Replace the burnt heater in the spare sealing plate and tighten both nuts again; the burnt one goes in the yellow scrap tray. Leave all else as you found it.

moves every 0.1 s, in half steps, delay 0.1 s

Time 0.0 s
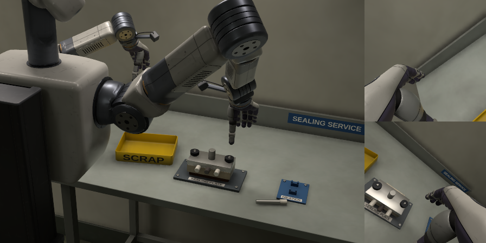C527 R547675569500600500529500596096t515488623i521606624m504606625r487607622l472604602e533574483 L469667663500600500470500404096t515512623i521394624m504394625r487393622l472396602e385651629

hold
B500504502
B500515507
B500529514
B501543521
B502553526
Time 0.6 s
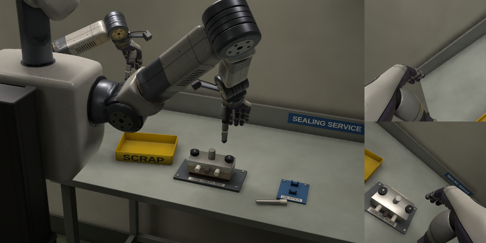C527 R536676577499600500526500597096t515488623i521606624m504606625r487607622l472604602e524574491 L454667667499600500474500403096t515512623i521394624m504394625r487393622l472396602e371651631

B503561529
B504562530
B505559529
B506552526
B506543521
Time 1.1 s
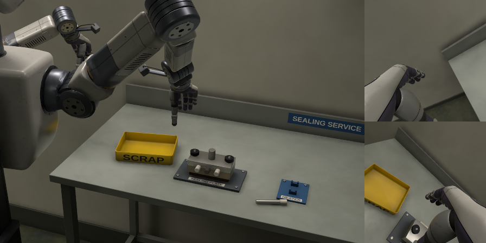C527 R497675600500600500516500599096t515488623i521606624m504606625r487607622l472604602e496574513 L407667681500600500484500401096t515512623i521394624m504394625r487393622l472396602e329651636

B505531515
B503517508
hold
hold
hold
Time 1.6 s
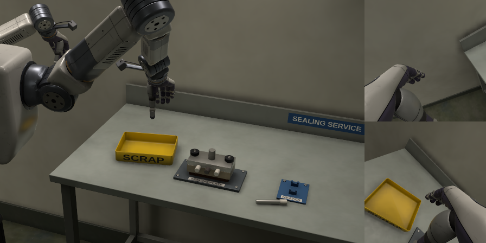C527 R486675606500600500513500599096t515488623i521606624m504606625r487607622l472604602e488574519 L394667685500600500487500401096t515512623i521394624m504394625r487393622l472396602e317651637

hold
hold
hold
hold
hold
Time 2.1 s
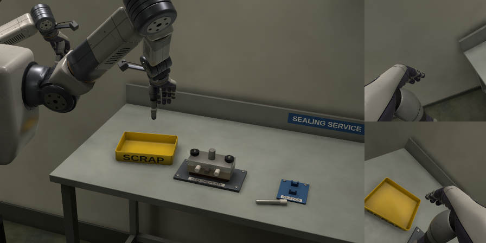C527 R487675606500600500513500599096t515488623i521606624m504606625r487607622l472604602e488574519 L394667684500600500487500401096t515512623i521394624m504394625r487393622l472396602e318651637

hold
Rr500499500
Ri501500500m501500500r500480501l501492504
Ri502500500m502500500r501448487l503463506
Rr502437457l507439486
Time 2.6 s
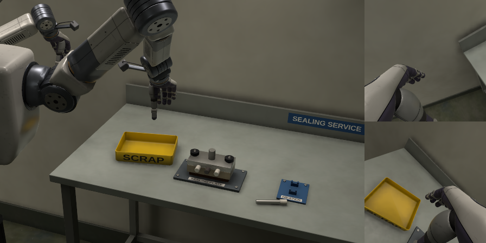C527 R487675606500600500513500599096t515488623i522605624m505606625r488584622l473593607e488574519 L394667684500600500487500401096t515512623i521394624m504394625r487393622l472396602e317651637

Ri502500500r502456447l506445457
Rr502484459l505472452
Rr501498486l501496471
Rr500500498l500501491
Rt500505501i500493501m500494500r500500497l500500497
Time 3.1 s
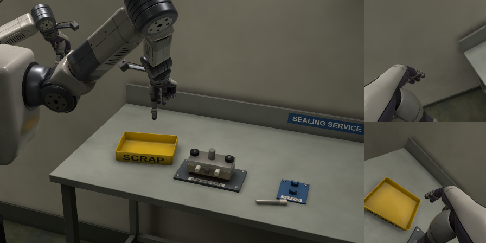C527 R487675606500600500513500599096t515488623i524605624m506606625r490539569l479539562e488574519 L395667684500600500487500401096t515512623i521394624m504394625r487393622l472396602e318651637

R503502500t500512501i500485501m500488500r500501496e504506496
R506504497500498500500t500512501i500486501m500488500l500500499e509512492
R510508496500496500500t500513500i500489500m500488500e510514491
R517510495500494500500t500512500i500489500m500488500e512516492
R523514495500494500500t500513500i500489500m500488500e518526487
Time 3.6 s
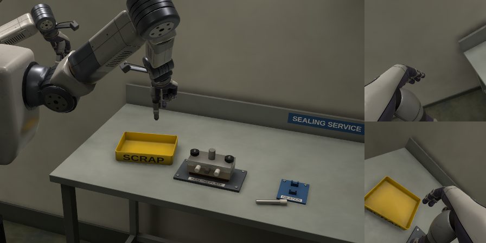C527 R489676605500600500511500599072t515503624i524588626m506591625r490540566l479539560e490576517 L395667684500600500487500401096t515512623i521394624m504394625r487393622l472396602e318651637

R529520493500492500500t500513500i500489500m500488500e525540477
R534524490500488500500t500511500i500490500m501488500
R540528491500486500500t500508500i500495500m501495500
R546532488500486500500t500502500i500496500m500495500
R549534488500484500500t500502500
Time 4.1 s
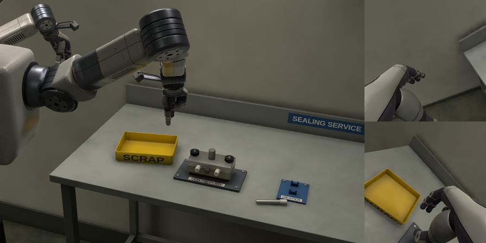C527 R499683603499600500500500600040t515519624i524574626m507576625r490540566l479539560e498591509 L395667684500600500487500401096t515512623i521394624m504394625r487393622l472396602e318651637

R550534487499482499500t500508499i499494499m500494499r500500499l500500499
R550536487499482499500t500502500i500500499m500499500r500499500l501500500
R547534487500484500500i500501500r500500501
R542530489501486499500r500500501l500500501
R536524492500488497500
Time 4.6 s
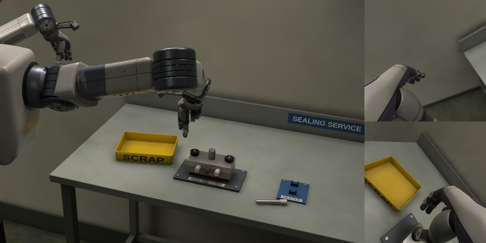C527 R511692599499600500486500599036t515522624i524573625m506573625r490540567l479539560e503607504 L395667684500600500487500401096t515512623i521394624m504394625r487393622l472396602e317651637

R531522493499490499500t500499500
R524516494500492500500
R519514494500494500500
R513508496500496500500
R509504498
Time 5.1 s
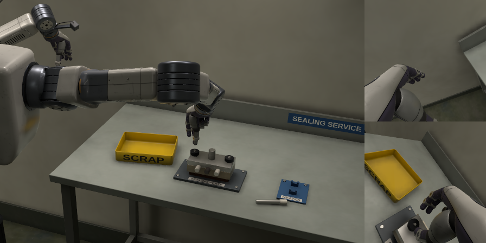C527 R517696598500600500479500598037t515521624i524573626m506573625r490540567l478539560e505612504 L395667684500600500487500401096t515512623i521394624m504394625r487393622l472396602e317651637

R504502499
hold
hold
R499510501
R500524503
R503544503499498499500
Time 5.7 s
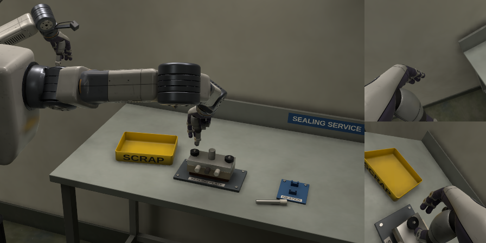C527 R518697598500600500479500598037t515521624i524573626m506573625r490540567l478539560e505613505 L395667684500600500487500401096t515512623i521394624m504394625r487393622l472396602e318651637

R503556503
R501550501
R500534500t500505500i500495500m500495500
R500516500
Rt500505500i500494500m500495500
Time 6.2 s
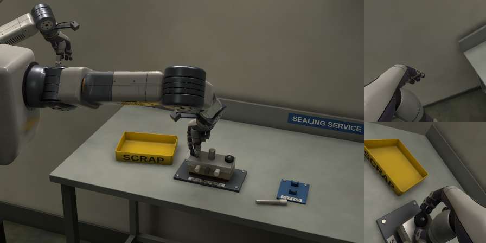C527 R518709598500600499478501598033t515523624i524571626m506571625r490540567l478539560e508618509 L395667684500600500487500401096t515512623i521394624m504394625r487393622l472396602e318651637

R500500500t500499500i500494500m500495500
Rt500499500i500494500m500495500
Ri500494500m500495500
Ri500499500m500495500
Rt500507499i499496499m500497499r500500499l500500499
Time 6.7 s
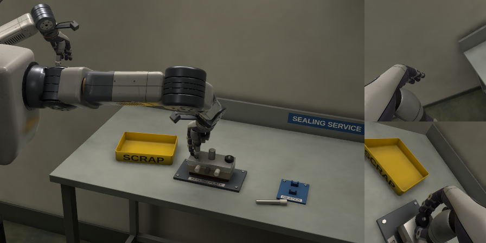C527 R518709599500600500478500598026t515523625i524564626m506564626r490540567l478539560e508618509 L394667684500600500487500401096t515512623i521394624m504394625r487393622l472396602e318651637

Rt501518496i499492497m500493497r500500497l501500497
Rt502528491i498486495m499489494
Rt503528491i498485495m499487494r500500497
R500500500500490500500t503529490i497484494m499486493r500500497l501500497
R500500500500476500500m500486494r500500497
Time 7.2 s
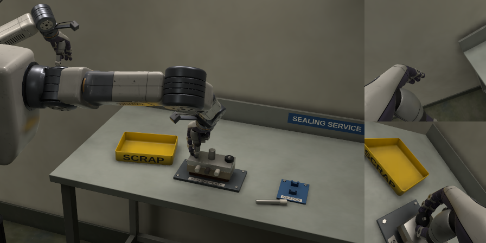C527 R518709598500600500478501597022t515526624i524563626m506563625r490540563l479539557e508618509 L395667684500600500487500401096t515512623i521394624m504394625r487393622l472396602e318651637

R500500500500452500500r500500497
R500500500500430500500r500500497l500500498
R500500500500410500500
R500500500500398500500t502528490r500501497l500501498
R500500500500392500500
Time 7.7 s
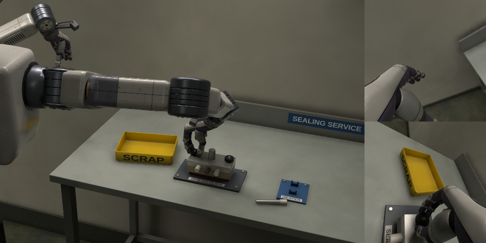C527 R518709598501600500422500562022t516526624i523563626m506562625r491540559l479539553e512627518 L395667684500600500487500401096t515512623i521394624m504394625r487393622l472396602e318651637

R501500499500390500500
R501500499500400500500t501528490r499501499l500501499
R503500500499416501500
R501500501497440500500
R501500501499462499500t500521494i498487496m500490496r500501499
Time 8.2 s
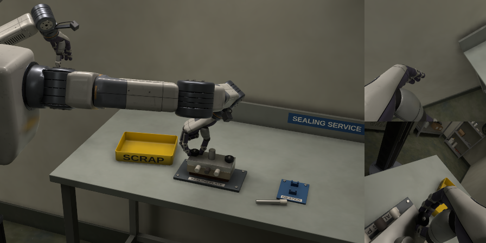C527 R518709598499600500400499490022t516527624i523564626m506562625r490541557l479541552e515634533 L394667684500600500487500401096t515512623i521394624m504394625r487393622l472396602e318651637

R503500500501482499500t500507499i500495499m500497499r501500500
Rt500499500i500501500m500501500
Rt500497500i500503500m500503500r500499500
R501500501499500499500t500495499i499505499m500504499
Rt499493499i499508499m500509499r499500503l500500503
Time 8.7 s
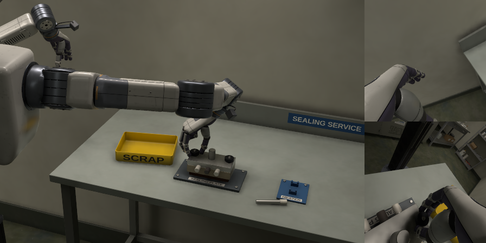C527 R518709598500600501402500478027t517524624i524567626m506566626r491541557l479541552e515635537 L394667684500600500487500401096t515512623i521394624m504394625r487393622l472396602e318651637

R500500500t499496500i500507499m500509499r500499504l500499503
Rt499499500i500504500m500505500
Rt499501501r500500506l501499505
Ri500499501
Ri500499500
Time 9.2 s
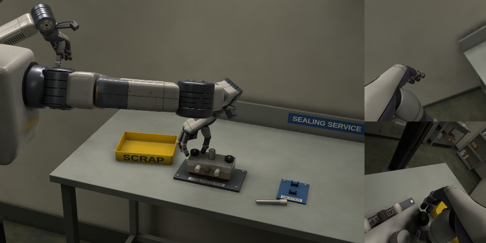C527 R518709598500600500402500478039t515520624i523574625m506573625r490540564l479539558e515636537 L395667684500600500487500401096t515512623i521394624m504394625r487393622l472396602e318651637

Rr500500502l500500502
hold
R500498500
R500488500
R500472500500502500500
R501450499500510500500
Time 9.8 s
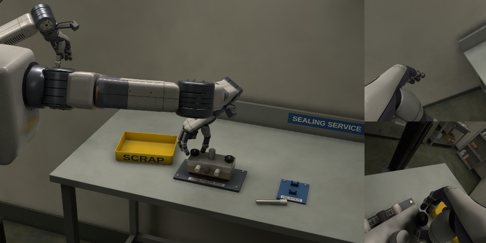C527 R518706598500600500402500479038t515520625i523573625m506573625r490540566l479539560e515635536 L395667684500600500487500401096t515512623i521394624m504394625r487393622l472396602e318651637

R506436497500522500500
R512450495500548500500
R516476494500572500500
R520494492500590500500
R523498493500600500500e484474423
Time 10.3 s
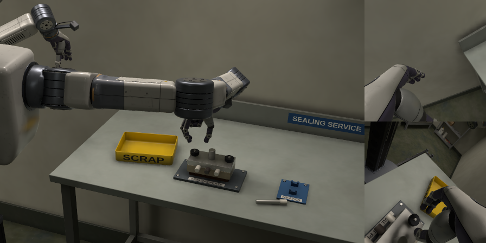C527 R521697597500600500404501528038t515520625i523573625m506573625r490540566l479539560e514629523 L395667684500600500487500401096t515512623i521394624m504394625r487393622l472396602e318651637

R523500493500602500500
R523500493503604500500
R523502490501604499500
R523502490501602499500
R522500494501596499500
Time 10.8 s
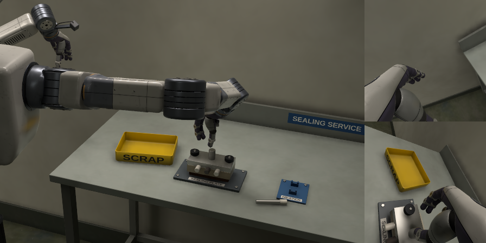C527 R527697595500600499457501590038t515520625i523573625m506573625r490540566l479539560e508623508 L395667684500600500487500401096t515512623i521394624m504394625r487393622l472396602e318651637

R520500495500588500500
R517500495500574500500
R510500496501554499500
R509500498501538499500
R509500498500534500500
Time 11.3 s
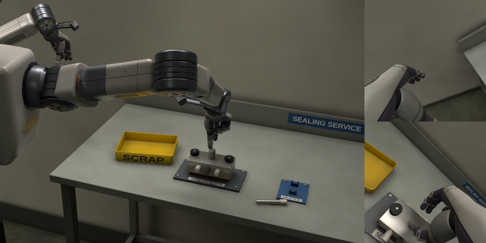C527 R531696594501600500521500598038t515520625i523573625m506573625r490540566l479539560e503607504 L394667684500600500487500401096t515512623i521394624m504394625r487393622l472396602e318651637

R509500498500534500500e494446541
R506502497500534500500e494456535
R504502499501536501500
R510500496501544501500
R516498497500554500500
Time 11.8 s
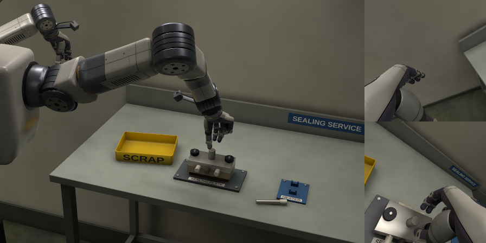C527 R533697593500600499554501584038t515520625i523573625m506573625r490540566l479539560e502597511 L394667684500600500487500401096t515512623i521394624m504394625r487393622l472396602e318651637

R516498497501558499500
R517500495500570500500
R520500495500588500500
R523500495499600499500
R524500494499604499500
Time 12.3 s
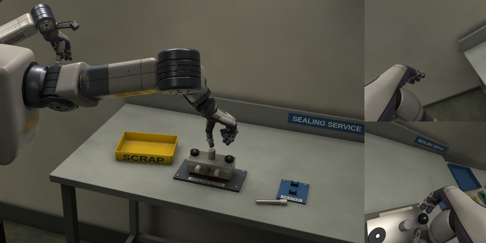C527 R538697592500600500592500539038t515520625i523573625m506573625r490540566l479539560e505607508 L394667684500600500487500401096t515512623i521394624m504394625r487393622l472396602e318651637

R524502491500606500500
R523502493500606500500
R520504492499600501500
R519508494499592501500
R514528495499572501500
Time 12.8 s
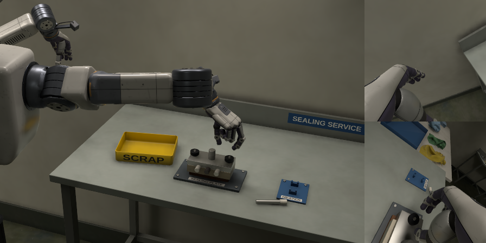C527 R544697590500600501582500443038t515520625i523573625m506573625r490540566l479539560e514625525 L395667684500600500487500401096t515512623i521394624m504394625r487393622l472396602e318651637

R510556496499546501500
R504562496499524501500
R501550499t500502499
R500526500t500506499i500496500m500496500
Rt500505500
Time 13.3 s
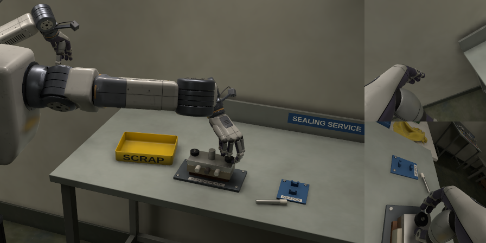C527 R546709589500600500568500426037t515521624i523573625m506573625r490540566l479539560e515632531 L395667684500600500487500401096t515512623i521394624m504394625r487393622l472396602e318651637

R499502499i500496500m500496500
Rt500503500i500496500m500496500
Rt500504500i500496500m500496500
Ri500496500m500496500
Rt500499500i500501500m500496500
Rt500506498i500497499m500498499r500500499
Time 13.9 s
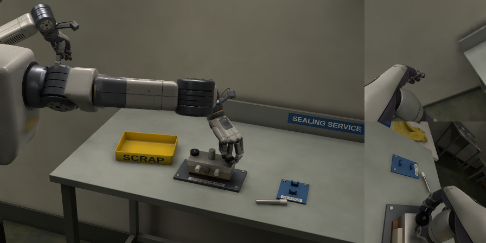C527 R546709589500600500568500426026t515526625i524567625m506566625r490540566l479539560e515632532 L395667684500600500487500401096t515512623i521394624m504394625r487393622l472396602e318651637

Rt501518495i499492498m500494497r500500497l500500498
Rt502525492i499488497m499490496
R500500500500494500500t502520494i499491498m499492497r500500497l501500497
R500500500500484500500m499491497r500500497
R501500501500462500500i498490497r500500497l501501498
R501500501500440500500m500492497r500500497l500500498
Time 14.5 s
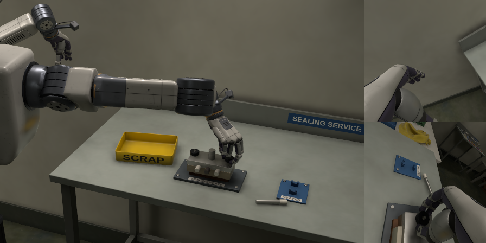C527 R545709589500600500577500436022t516528624i524566625m505565625r490540562l479540556e515630530 L394667684500600500487500401096t515512623i521394624m504394625r487393622l472396602e318651637

R503500500500418500500r500500497l500500498
R501500499500400500500t501520494l500500498
R501500501501394501500t501522493i499489497m500491497r500501497l500501498e477432442
R501500501501392501500t502525491i499487496m500490496l500501498
R501500501503396500500t502527491i499486496m500489496l500501498
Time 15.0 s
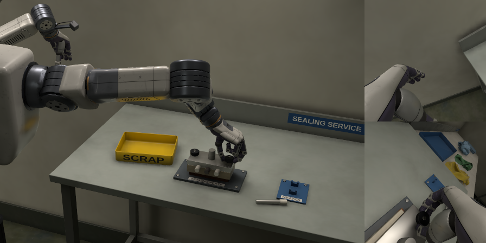C527 R546709589500600499598501517022t515528624i524565625m505565624r490541558l479541553e510614517 L394667684500600500487500401096t515512623i521394624m504394625r487393622l472396602e318651637

R501500501501408499500i498487496r499501499l500501498
R501500501500432500500
R501500501500454500500t501525491
R500500503501474501500t500512496i499494498m500495498
Rt500499500i501500500m500501500r501500500l500500501
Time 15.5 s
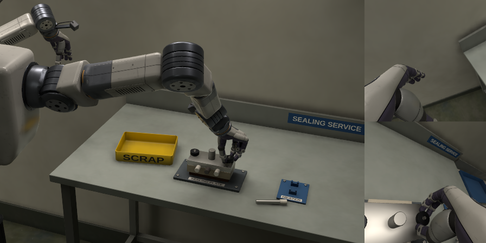C527 R546709589500600499574500567022t516528624i524565625m505565625r490542557l478542551e507606514 L394667684500600500487500401096t515512623i521394624m504394625r487393622l472396602e318651637

Rt500498500i501502500m500502500
Rt500496500i500504500m500504500
Rt500494500i500507500m500507500r500499502l500500501
Rt499494500i499505500m501507500l501498505
Rt499496500m501504500r499499506
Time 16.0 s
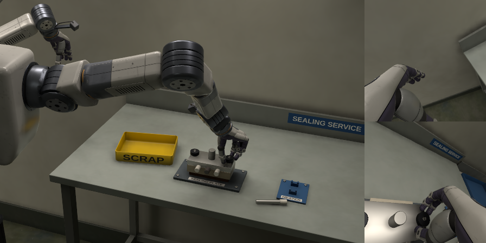C527 R545709589500600500574500568033t516523624i524571625m505570625r491541558l478542552e507606515 L394667684500600500487500401096t515512623i521394624m504394625r487393622l472396602e318651637

R501500499t499499500r499499504l500499502
R501494499l500500502
R500484500r500500502l500500502
R499468501
R500452500r500500502
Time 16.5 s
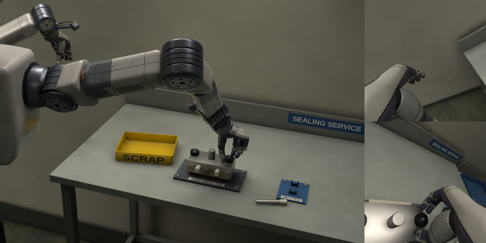C527 R546706589500600500574500568037t515520624i524572625m506573625r490540563l478540558e506603514 L395667684500600500487500401096t515512623i521394624m504394625r487393622l472396602e318651637

R500450500r500500502l500500501
R500462500r500500502
R500480500l501500501
hold
R500500500l501499501
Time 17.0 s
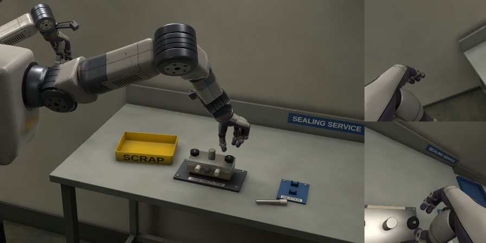C527 R546697589500600500574500568037t515520624i524572625m506573625r490540566l479540559e503596515 L394667684500600500487500401096t515512623i521394624m504394625r487393622l472396602e318651637

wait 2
Rt500499501i500503501m500499500
Rt500492501i498511502m499489494
Rt500480501i495523501m499476477
Rt501472499i495528498m500472458
Rt501475497i494522496m501482461
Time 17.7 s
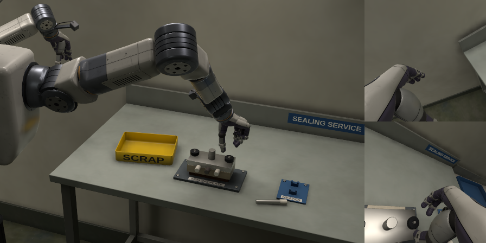C527 R546698589500600500574500568045t515513626i522584627m506561617r490540566l479539560e503596515 L395667684500600500487500401096t515512623i521394624m504394625r487393622l472396602e318651637

Rt500485497i498512497m500494474
Ri497504499m501498491
Rm500500495
hold
Rt500502501i499499501m500501498
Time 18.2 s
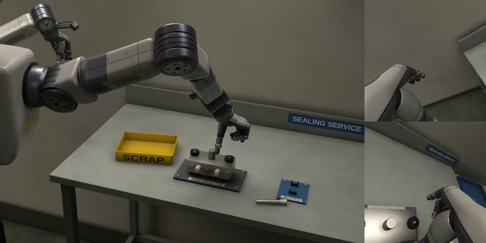C527 R546698589500600500574500568071t515488623i516606624m506542577r490540566l479539560e503596515 L395667684500600500487500401096t515512623i521394624m504394625r487393622l472396602e318651637

Rt500517502i499489502
R499500499500504500500i500489502
R496500498500508500500i500488500
R492500497500512500500t500508499
R490498495500516500500t500510499i500498498
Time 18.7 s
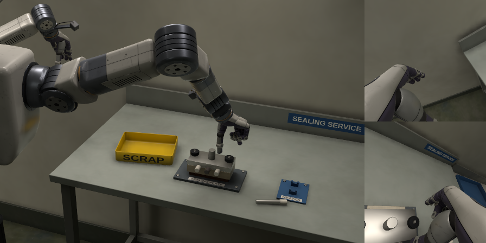C527 R545698589500600500576500565049t515504625i515592627m506543575r490540566l479539560e503597514 L395667684500600500487500401096t515512623i521394624m504394625r487393622l472396602e318651637

R487498495500520500500t500511499i500492499
R485498492500526500500t500512500i500488500
R482498492500532500500t500510500i500488500
R479498489500536500500t500509500i500488500
R476498489500540500500t500508500i500488500
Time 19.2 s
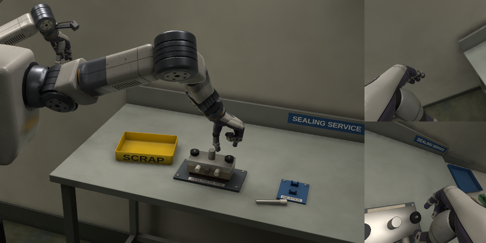C527 R541697587500600500589500545025t515520624i515578625m506543575r490540566l479539560e503600511 L395667684500600500487500401096t515512623i521394624m504394625r487393622l472396602e318651637

R474498489499544499500t500508500i500488500
R472498490499546499500t500499500i500498500
R472498490500546500500t501507498i501491498m500500498r500501499l500500499
R474498489499544501500t500503500i500496500m500501500r500501500l500501500
R475498487499540501500t500503500
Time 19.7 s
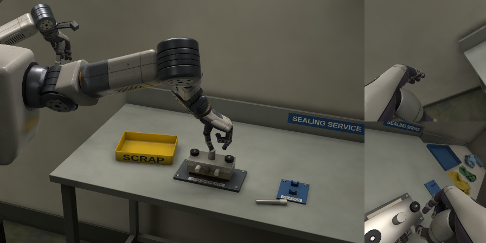C527 R534696584500600500600500507011t515528624i516565625m506543574r490540565l479539559e505604512 L395667684500600500487500401096t515512623i521394624m504394625r487393622l472396602e318651637

R476500489500538500500t500501501m500500501r500500501
R481506491500534500500t501506499i501493498m500500499r500499500l500500499
R483514494499530501500t502517495i503482494m500500497r500500497l500500497
R487522495499524501500t500500501i500501500m500500501r500499500l500499500
R492528497500516500500t499495502m500500501r500500501
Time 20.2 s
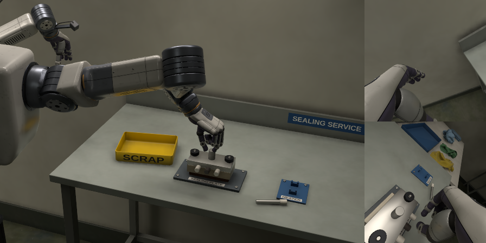C527 R529697582500600500597500478000t516536623i517556623m506544573r490540565l479540559e508608515 L394667684500600500487500401096t515512623i521394624m504394625r487393622l472396602e318651637

R494528497500508500500i498510503
R497524497
R499518499t500499500
R500512500500500500500
hold
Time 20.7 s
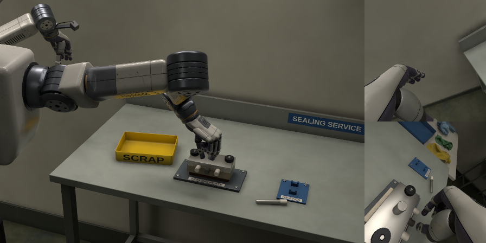C527 R528704581500600500595500470007t515531625i515562625m506544574r490540566l478539560e510612518 L395667684500600500487500401096t515512623i521394624m504394625r487393622l472396602e318651637

R500502500
hold
hold
R501512501
R500526503
R500540503
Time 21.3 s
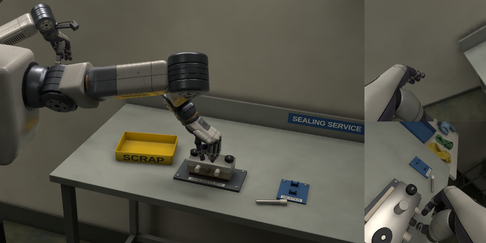C527 R528706581500600500595500470007t515531625i515562625m506544574r490540566l478539560e510613519 L394667684500600500487500401096t515512623i521394624m504394625r487393622l472396602e318651637

R503548503
R501544501
R500532500t500506500i501495500
R499516501
Rt500506500
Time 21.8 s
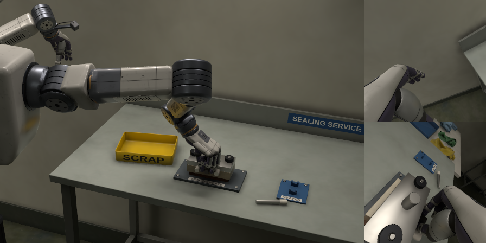C527 R528716582500600500595500470005t515533625i516561626m506544574r490540566l478539560e512619523 L395667684500600500487500401096t515512623i521394624m504394625r487393622l472396602e318651637

Rt501509497i501491497m500500499r500500499l500501499
Rt502519492i503481492m500500497r500500497l501500498
Rt503527488i505473487l501501497
R500500497m500500497r500500497
R496498490m500500497r500500497l501500497
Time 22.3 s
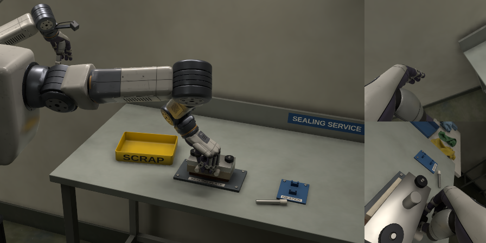C527 R528717582500600500595500470002t515535624i516559625m506544571r490540563l479539557e513619523 L395667684500600500487500401096t515512623i521394624m504394625r487393622l472396602e318651637

R492498480m500500497r500500497l500500498
R489498464m500500497r500500497l500500498
R485498451m500500497r500500497l500500498
R480498440
R479498432m500500497r500501497l500501498
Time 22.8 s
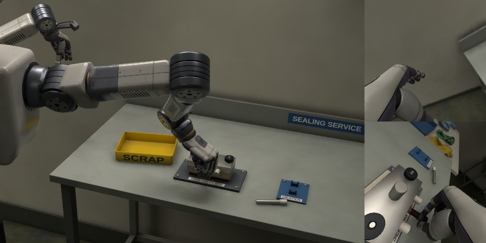C527 R525716574500600500595500470002t515535624i516559625m506544567r490540559l479540554e511614521 L395667684500600500487500401096t515512623i521394624m504394625r487393622l472396602e318651637

R479494435
R483486445
R489460467m500501497r499501499l500501499
R492434485
R488418508500496500500
